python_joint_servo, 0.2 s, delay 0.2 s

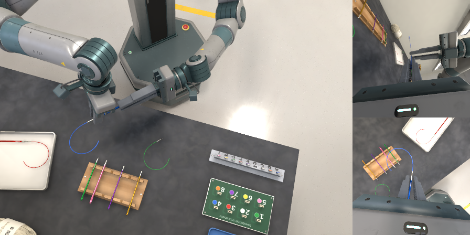R joints 102 61 -92 100 84 -108 126, 583 -491 1017, 0 -28 -96, -100 0 0, 14. L joints 48 -14 -50 73 -90 39 -148, 583 -407 1008, 0 -100 0, -8 0 100, 5. Torso joints 654. Camera 947 -422 1775, -31 17 -94, 48 88 0
right.servo_j([1.786, 1.073, -1.600, 1.747, 1.466, -1.880, 2.198])
right.gripper.move(0.014)
left.servo_j([0.837, -0.239, -0.865, 1.266, -1.576, 0.680, -2.583])
left.gripper.move(0.005)
torso.move(0.654)

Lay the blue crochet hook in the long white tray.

right.servo_j([1.787, 1.059, -1.608, 1.759, 1.449, -1.896, 2.218])
right.gripper.move(0.000)
left.servo_j([0.834, -0.241, -0.862, 1.264, -1.575, 0.680, -2.509])
left.gripper.move(0.000)
